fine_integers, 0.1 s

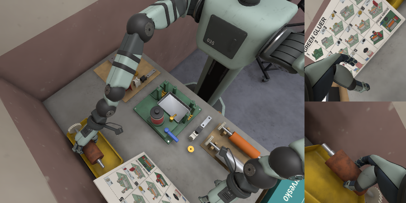R 767 -105 96, 35 -1 -94, 94 1 35, 47, tips 12 9 105, 20 68 105, 5 68 105, -9 36 47. L 541 324 108, 1 -1 -100, -100 1 -1, 66, tips 13 0 105, 20 -78 106, 6 -79 105, -8 -34 55. Base. Camera 623 165 715, -26 -34 -90, -73 69 -5
76688,-10463,9644,20167,20239,3505,4682,1249,900,10455,1957,6837,10523,545,6846,10524,-902,3580,4664,54093,32384,10801,-22076,22271,-214,6568,1257,-13,10455,2021,-7828,10571,563,-7854,10519,-828,-3387,5507,0,0,0

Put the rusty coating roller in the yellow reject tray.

76604,-10434,7990,20160,20228,3536,3185,1685,5144,8956,1786,4624,10027,477,4730,9898,-905,3583,4657,54015,32385,10857,-22070,22265,-222,6579,1268,-97,10452,2018,-7847,10568,558,-7932,10513,-831,-3372,5497,-16,3,0
